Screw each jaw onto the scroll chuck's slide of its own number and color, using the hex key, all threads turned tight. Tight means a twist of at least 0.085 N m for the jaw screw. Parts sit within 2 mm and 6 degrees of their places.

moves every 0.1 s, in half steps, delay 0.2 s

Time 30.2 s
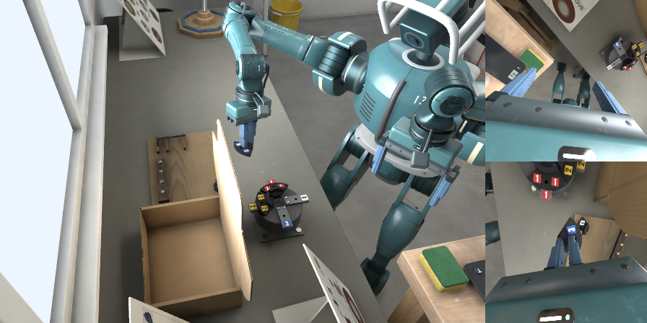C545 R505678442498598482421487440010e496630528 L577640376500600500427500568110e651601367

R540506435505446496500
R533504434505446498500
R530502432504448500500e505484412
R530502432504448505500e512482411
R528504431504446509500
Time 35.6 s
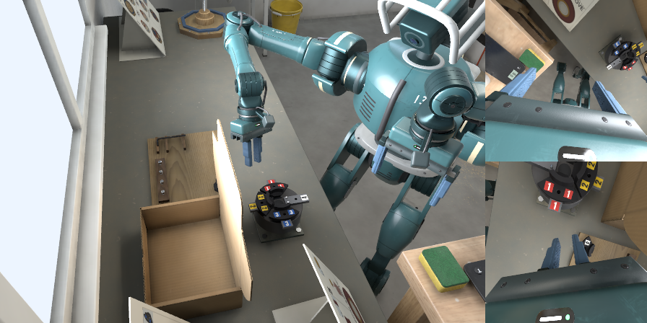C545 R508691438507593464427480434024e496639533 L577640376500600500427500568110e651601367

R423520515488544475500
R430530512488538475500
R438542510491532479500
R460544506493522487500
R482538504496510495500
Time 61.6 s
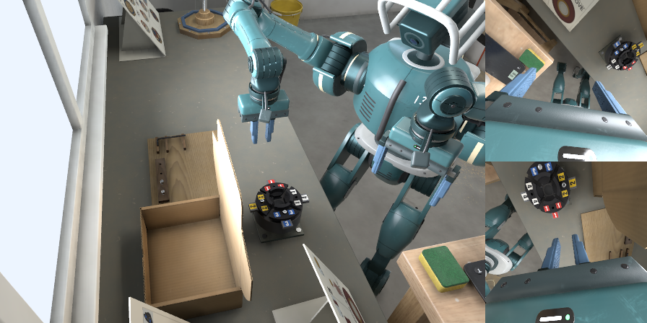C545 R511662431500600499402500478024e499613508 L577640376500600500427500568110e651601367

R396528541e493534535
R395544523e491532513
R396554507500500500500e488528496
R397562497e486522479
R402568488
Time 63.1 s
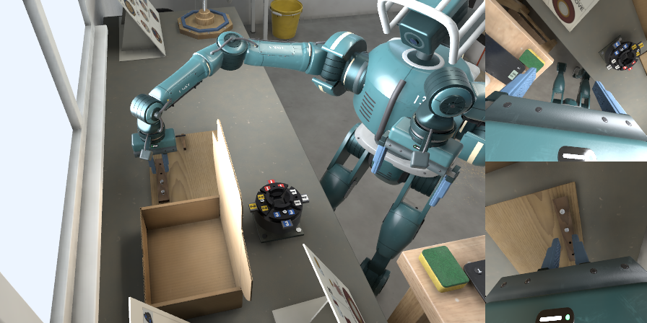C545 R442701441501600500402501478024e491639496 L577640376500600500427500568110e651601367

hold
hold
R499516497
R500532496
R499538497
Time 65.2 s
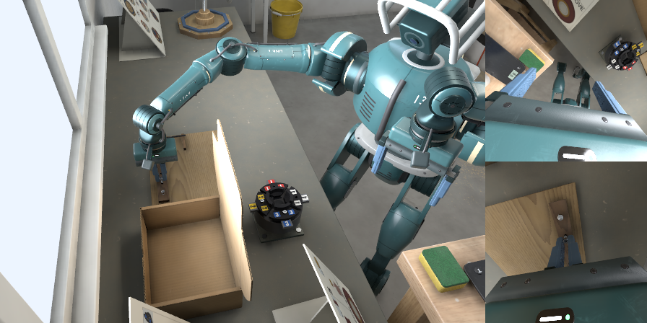C545 R442707440500600500402500478009e491641496 L577640376500600500427500568110e651601367

R532400513
R542398518
R552402521
R565416524
R578426524e514468553
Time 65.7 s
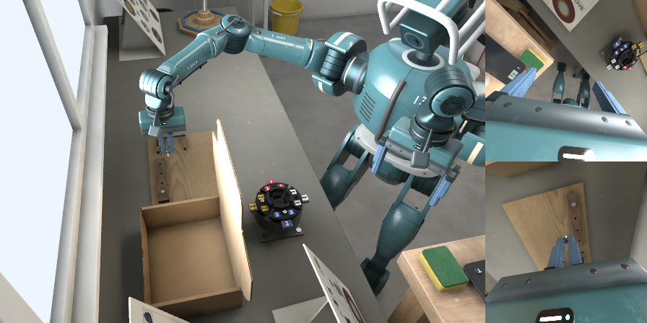C545 R450682443499600500402499478009e492630505 L577640376500600500427500568110e651601367

R590438523e514474553
R599454519e514484546
R604470509e511488533
R607480496
R606496480
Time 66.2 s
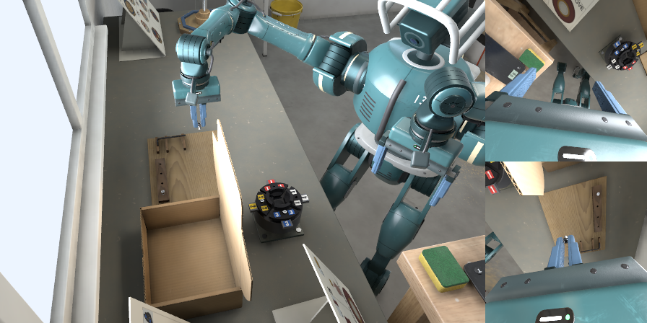C545 R474664449499600500402499478009e496622519 L577640376500600500427500568110e651601367

R603512465
R597526450501500498500
R589538441e502478442
R579548434e501480430
R574552431e502486421
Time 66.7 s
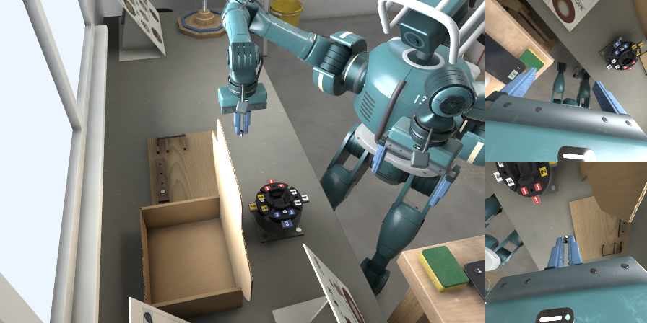C545 R499665442499600500402499478009e497619517 L577640376500600500427500568110e651601367

R567554431
R556554439
R538554455
R521548473
R509542487
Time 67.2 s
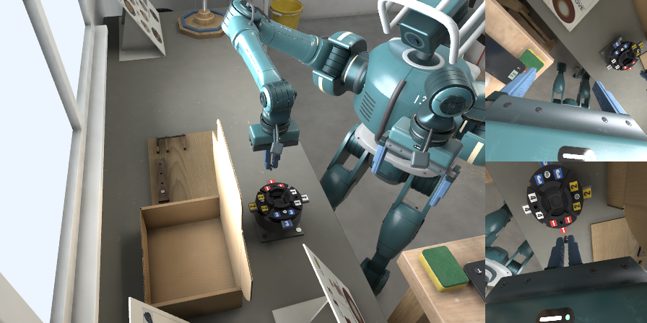C545 R519680423500600500402500478009e498616496 L577640376500600500427500568110e651601367

R505534496
R500518500
hold
R500500500
hold
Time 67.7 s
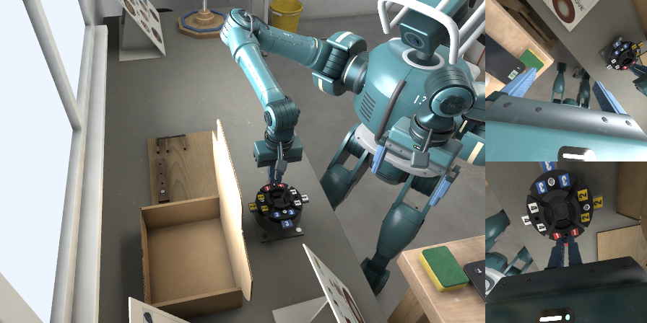C545 R521689421500600500402500478009e497619491 L577640376500600500427500568110e651601367

hold
R498504499
R497508501
R497510501
R500512500
R500512500
R500512500
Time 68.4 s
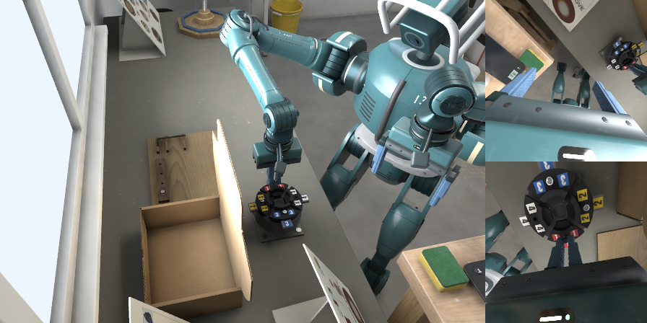C545 R521690421500600500402500478009e497620491 L577640376500600500427500568110e651601367

R500510500
R500508500
R500506500
hold
hold
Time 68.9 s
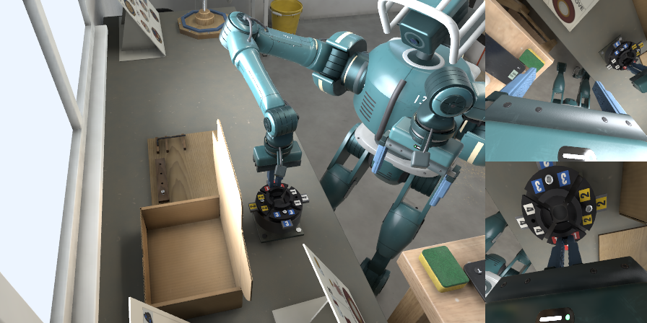C545 R521693421500600500402500478009e497621490 L577640376500600500427500568110e651601367

R500500500
hold
hold
hold
R500500500500500500515
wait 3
R498496499
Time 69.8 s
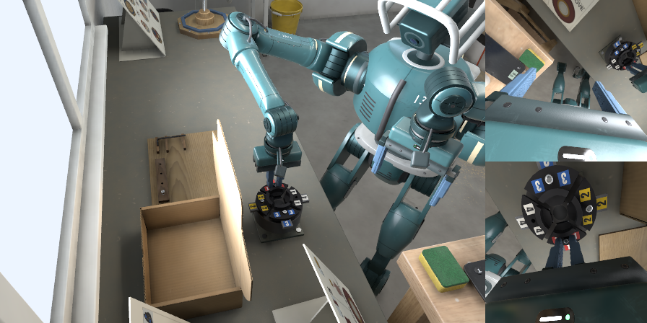C545 R521693421500600500402500478018e497621490 L577640376500600500427500568110e651601367

R498482499
R495462504
R489436517500496500500
R477422533502492501500
R463424553502488501500
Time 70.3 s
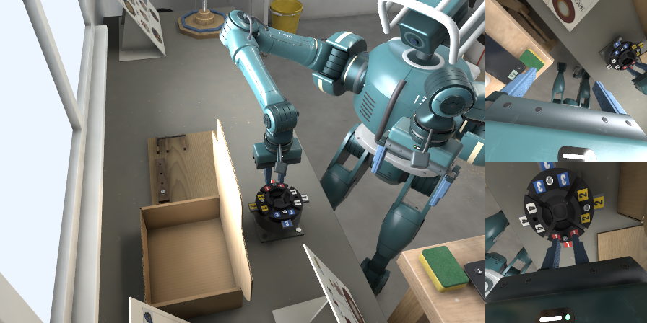C545 R521691421500600500402500478024e497620491 L577640376500600500427500568110e651601367

R453434566500484500500
R448442572500482500500e500502584
R442446573500480500500e505506580
R439450571500478500500
R430458567502478501500
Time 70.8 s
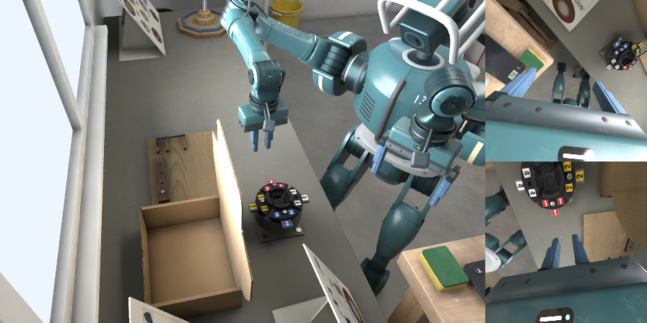C545 R510670436500600500406500466024e497617510 L577640376500600500427500568110e651601367

R419468558502476501500
R413482544503474499500
R407504525500472500500e497514510
R405526503500472500500e493510492
R407544484502474501500e488510471
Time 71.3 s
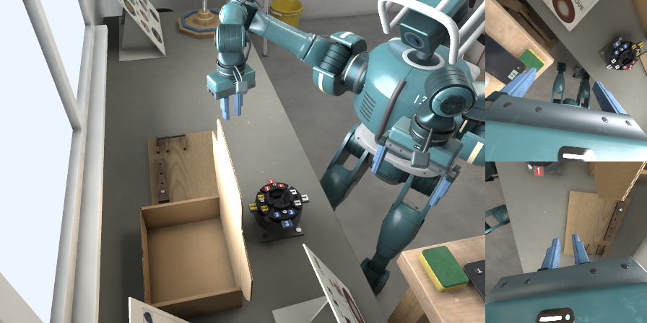C545 R492660452500600499414500449024e497623525 L577640376500600500427500568110e651601367

R415554468501476503500e485512456
R423564458499478502500e486512447
R428568452499482502500
R430570449499484502500
R435574447499484502500
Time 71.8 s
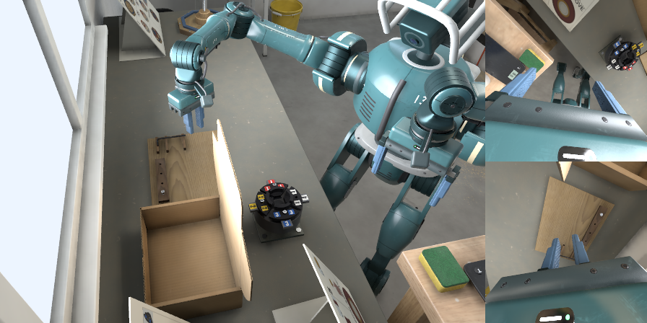C545 R466671448501600500431501428024e494626517 L577640376500600500427500568110e651601367

R439580444499484502500
R445580445499486502500
R451582451499488502500
R465576463499490502500
R482558479
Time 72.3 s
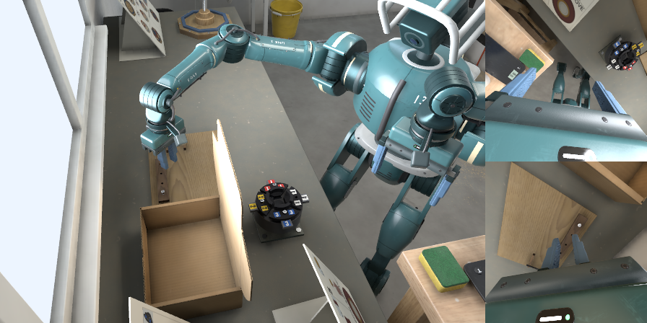C545 R449691434501600500442501418024e492634496 L577640376500600500427500568110e651601367

R493536492
R497516496
hold
hold
hold
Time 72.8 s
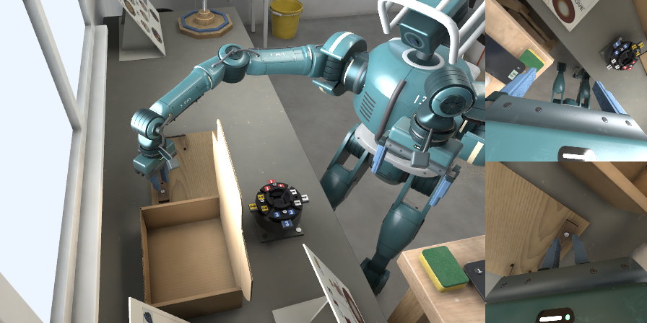C545 R444704430500600500446500416024e492642487 L577640376500600500427500568110e651601367

R501518498
R504534497
R504538497
R500532500
R500518500
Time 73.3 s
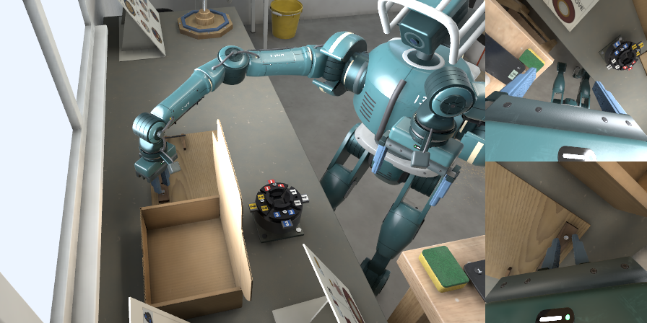C545 R444708429500600500446500416024e492643486 L577640376500600500427500568110e651601367

R500506500
hold
hold
R500500500500498500476
hold
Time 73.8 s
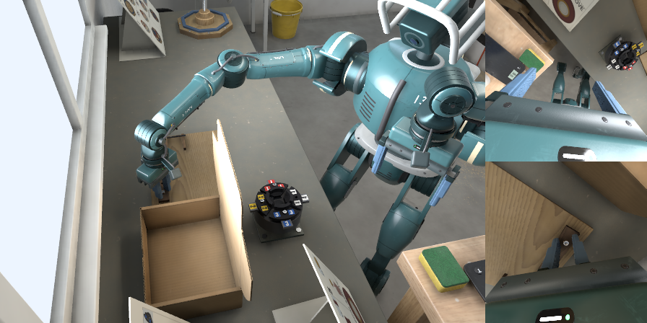C545 R444712429500600500446500416024e492646486 L577640376500600500427500568110e651601367

hold
hold
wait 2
R500498500
R500484500
R502468501
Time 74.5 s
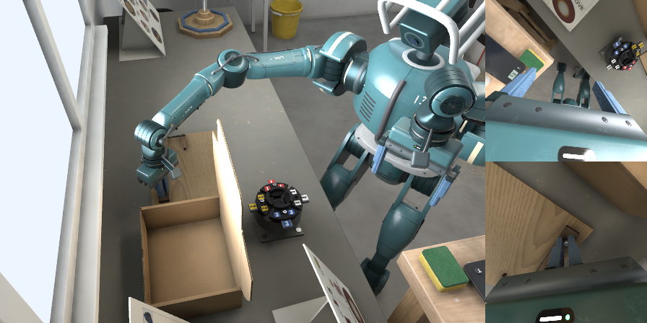C545 R444712429500600500447500415009e492646486 L577640376500600500427500568110e651601367

R509446505500498500500
R514426508500494500500e499458522
R525410513500488500500e501446532
R532402520502484501500
R540400524500482500500
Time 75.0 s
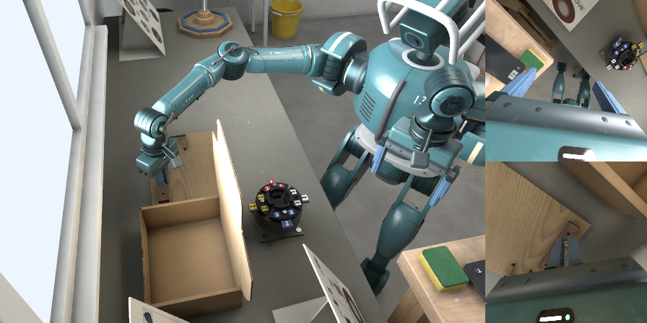C545 R446701430500600500449500414009e492639490 L577640376500600500427500568110e651601367

R545404526501482498500
R554410531501482498500
R563416534501482498500
R573426537501484498500
R582436537501484498500
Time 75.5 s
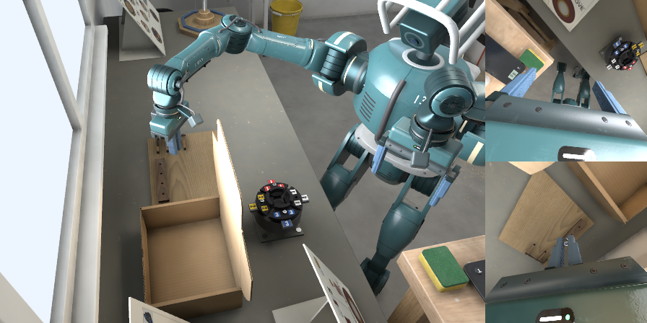C545 R457674437499600500463499407009e493627503 L577640376500600500427500568110e651601367

R588446534501482498500e512482550
R598454528501482498500e513482543
R602466517503480499500
R606478502503478499500
R606494485501478498500
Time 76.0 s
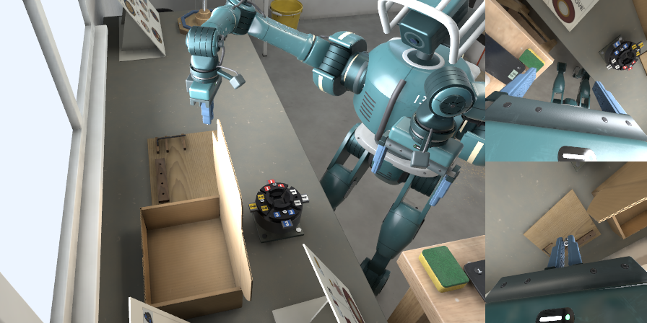C545 R480657446499600500479499402009e496621517 L577640376500600500427500568110e651601367

R603512469501478498500
R595528454501480498500e502482458
R588540443499482497500e504480443
R578548435499482497500
R571554432499482497500
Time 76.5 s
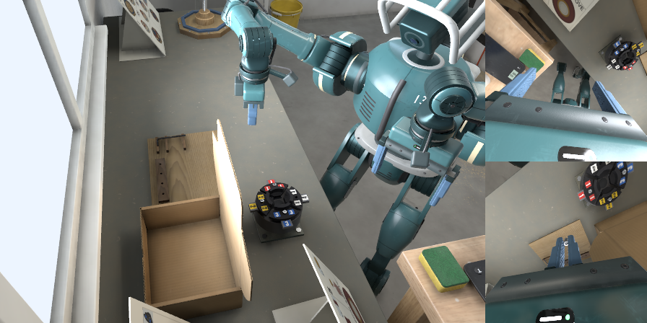C545 R508657441499600501499501400009e497617513 L577640376500600500427500568110e651601367

R566558429498484499500
R562560427498486499500e510502410
R557562428498486499500e514506412
R549560435498488499500e513514421
R533556456498492499500e510518444
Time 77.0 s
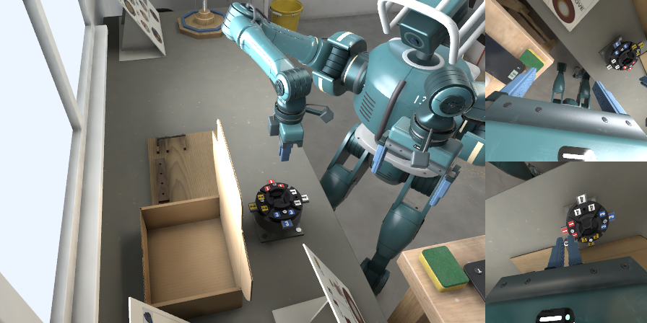C545 R526670424499600501513501401009e499616492 L577640376500600500427500568110e651601367

R519550474498496499500
R509542487
R503534495500498500500
R502520501
R500506500
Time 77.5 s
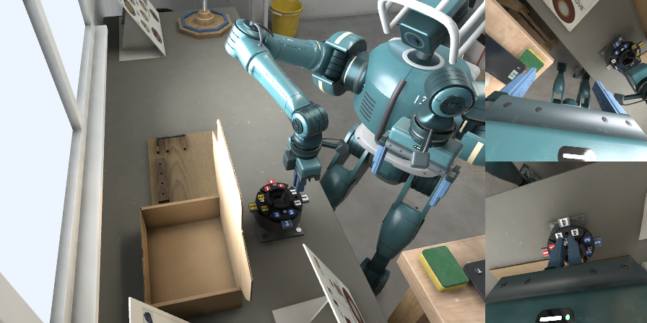C545 R535685412500600500521500402009e501620478 L577640376500600500427500568110e651601367

hold
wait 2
R503504499
R503508499
R503512499
R500512500
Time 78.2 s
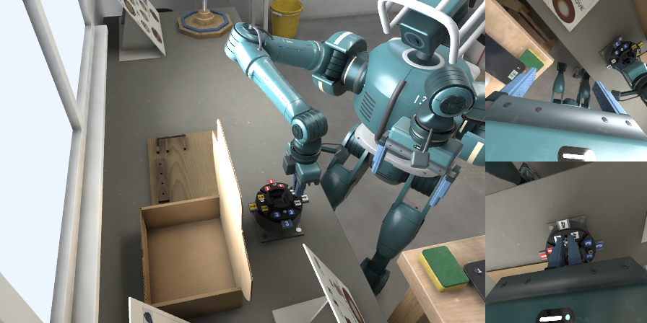C545 R536689412500600500522500402009e500621477 L577640376500600500427500568110e651601367

R500510500
R500510500
R500512500
R500510500
R500506500
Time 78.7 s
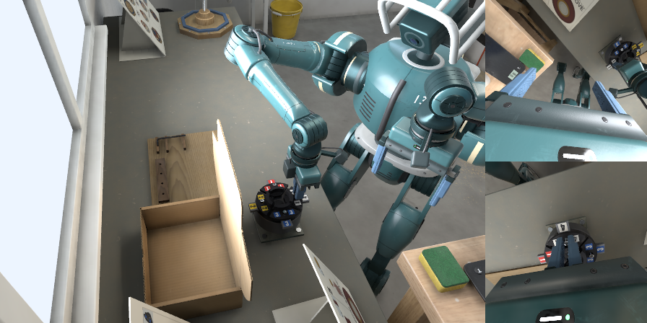C545 R536692412500600500522500402009e500623476 L577640376500600500427500568110e651601367

hold
R501500498500500500500
hold
hold
hold
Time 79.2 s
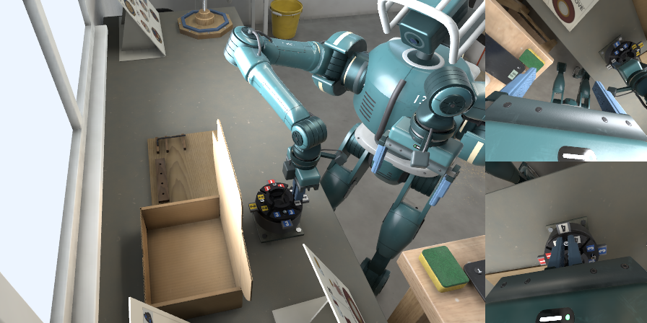C545 R536693412499600501522501402009e500623476 L577640376500600500427500568110e651601367

hold
hold
R502500496498500499515
hold
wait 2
R500494500
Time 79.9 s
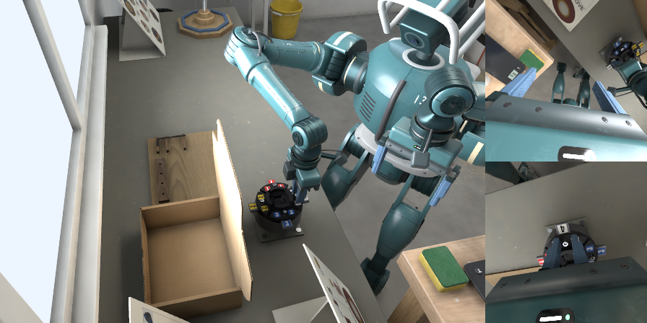C545 R536693411500600500522501402024e500623476 L577640376500600500427500568110e651601367

R500480500
R496462507498506499500
R487448520498518499500
R477452535498530499500
R468474551500544500500
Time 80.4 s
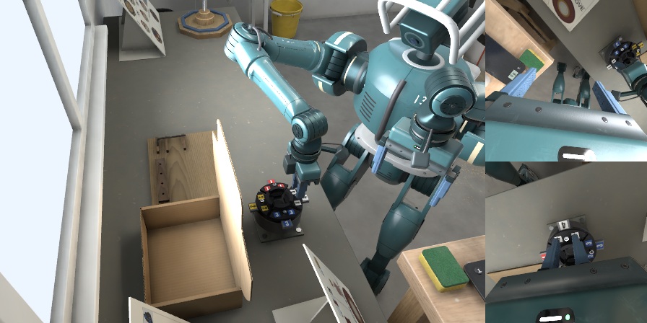C545 R536689412500600500520500402024e500622477 L577640376500600500427500568110e651601367

R462498561501554498500
R459508564501556498500e485500578
R456510565500558500500
R457510563502556501500
R456512560503556499500
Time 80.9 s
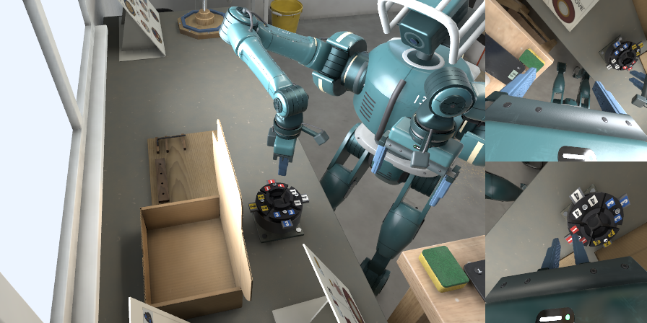C545 R527683426501600499478499402024e496619495 L577640376500600500427500568110e651601367

R454510559503556499500
R453510557502556501500
R451510558502558501500e504520573
R452510556500556500500e509522568
R451510553500556500500e510526562
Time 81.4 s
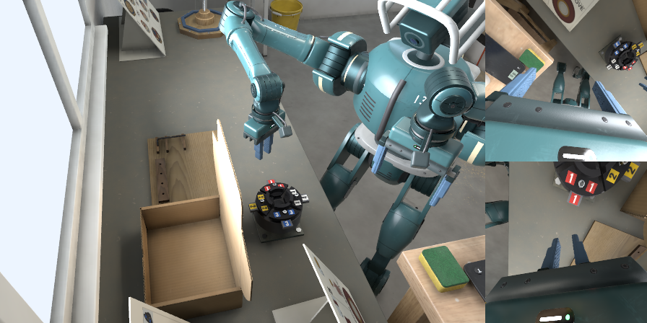C545 R513687444501600499427500432024e495624516 L577640376500600500427500568110e651601367

R447510551502556501500
R445510552503558499500
R444510549501556498500
R444510545500556500500
R442510544502556501500
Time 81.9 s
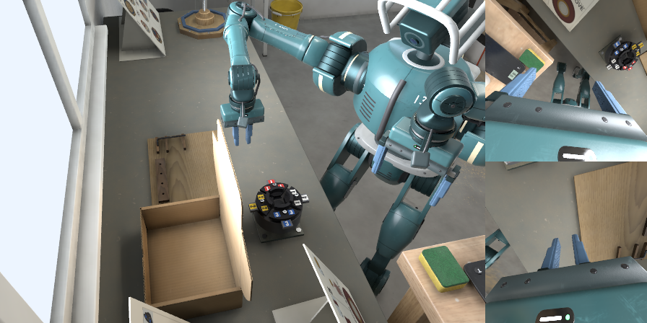C545 R498689459501600499402501481024e498632534 L577640376500600500427500568110e651601367

R440510543502556501500
R439510542502556501500
R437510541502556501500
R436510538503556499500
R435510536500556500500
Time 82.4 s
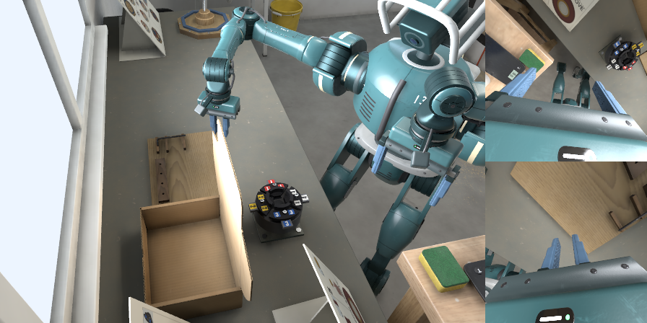C545 R482692471501600499406501534024e501640544 L577640376500600500427500568110e651601367

R435510533500556500500
R432510534500556500500
R430510533502556501500
R433510532502556501500
R434516530502554501500
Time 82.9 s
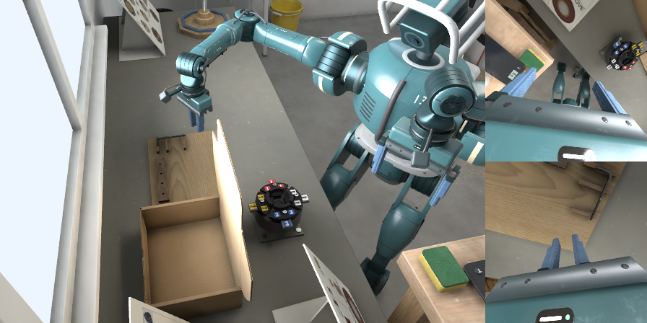C545 R463695481501600499438502578024e502643546 L577640376500600500427500568110e651601367

R440528527502550501500
R453538520500538500500
R473538513500522500500
R488530505
hold
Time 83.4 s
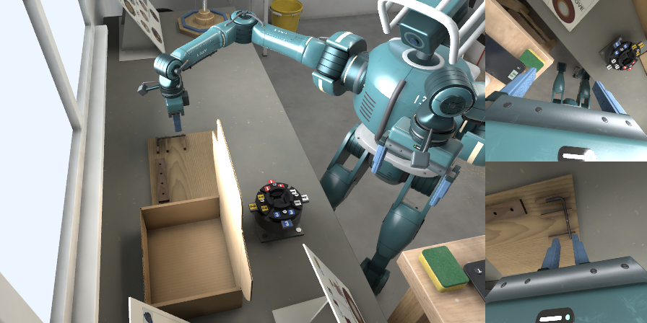C545 R448702488501600499477501597024e500643543 L577640376500600500427500568110e651601367

R500504500499500502500
hold
hold
R497510501
R496522503
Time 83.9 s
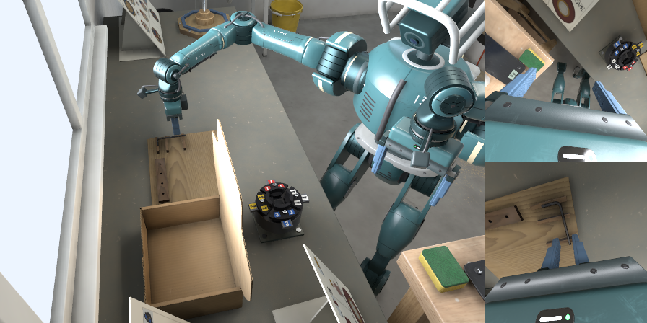C545 R447705489500600499479501598024e500643542 L577640376500600500427500568110e651601367

R496532503
R496534500
R497532501
R500524500502502501500
R500514500
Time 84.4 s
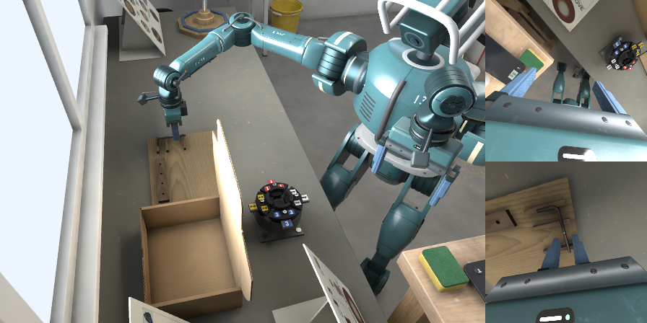C545 R446712489501600499479501598024e499644541 L577640376500600500427500568110e651601367

R500504500500500500476
hold
hold
hold
hold
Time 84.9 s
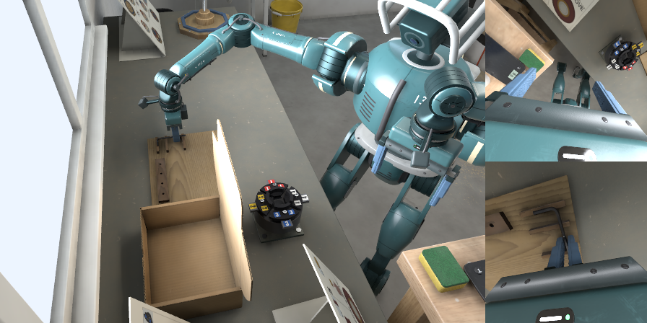C545 R446715489500600499479501598006e499645541 L577640376500600500427500568110e651601367

hold
R500498500
R500484500
R503466499498496499500 L500500500500498500460
R515446490496484495500 L497502505502490501460
R527430480492470493500 L493504510504478505460
R535422473489460492500 L484506517508460507460
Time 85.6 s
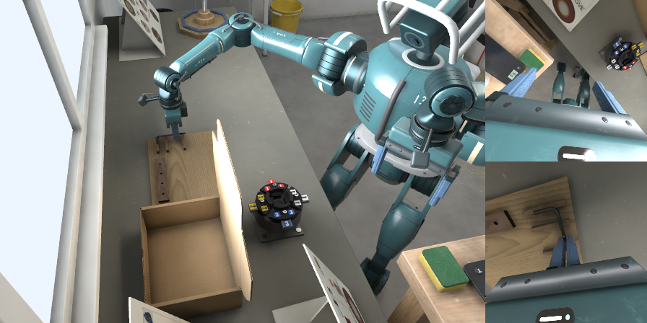C545 R446711489501600499478501598005e499644542 L577640376500600500426500568105e651601367

R539422471487454491500 L478510524511444508460
R543428466485452490500 L475512530516436509460e502490508
R549434463482452490500 L475512530519430508460e503488511
R557446458481452492500 L472512530519428506468e502490508
R561458454481452494500 L472512530520428504500e501490507
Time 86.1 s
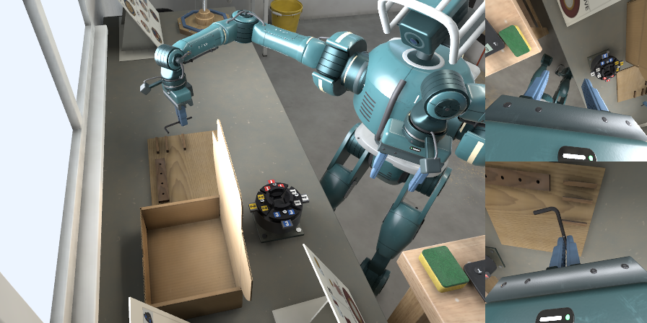C545 R456691482510599490445514582005e501642543 L572642381492599507406490532060e651599367

R567472448480454496500 L472510530523430503500e502490508
R572480446478454495500 L474510531526430503500e502492508
R575486445477456497500 L474512531527432501500e500492509
R573488444476456498500 L472512530528432499500e499490511
R573488444476456498500 L472510530531432497500e497490510
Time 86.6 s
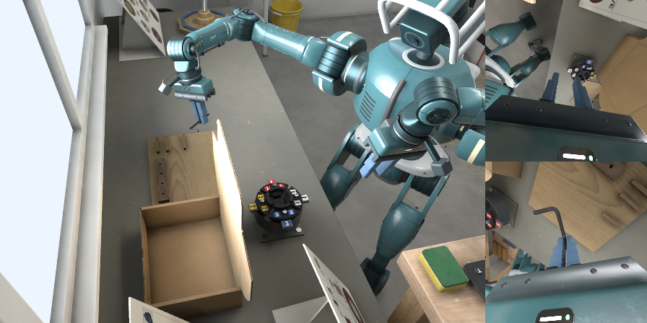C545 R471681470521596480418528550005e501641543 L566645389481597517406487470028e651597370

R573488444473458499500 L474510531532434495500e497490510
R573488444472460501500 L473510529533436493500e496488512
R573486444472458501500 L474510531536436492500
R574486442471458503500 L474510531537436490500
R573488444471462503500e492488482 L473510529538438489500e492498502
